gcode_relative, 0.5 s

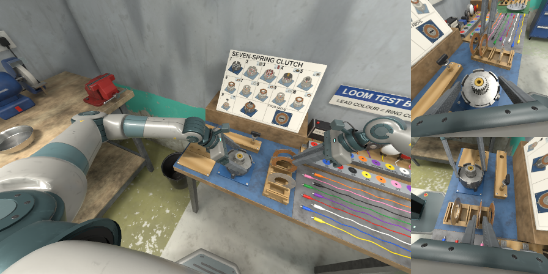R 592 -184 109, 4 50 -86, 100 -9 0, 18. L 549 31 73, 30 -64 -71, -90 -43 0, 112. Base. Camera 130 27 634, 63 24 -74, 35 -94 0

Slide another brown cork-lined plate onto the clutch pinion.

T1 G91 G1 X0.4 Y4.0 Z-6.2 A0.0 B0.0 C0.0 S0.0
T2 G91 G1 X-0.4 Y0.8 Z52.1 A-0.1 B0.2 C-0.1 S127.1
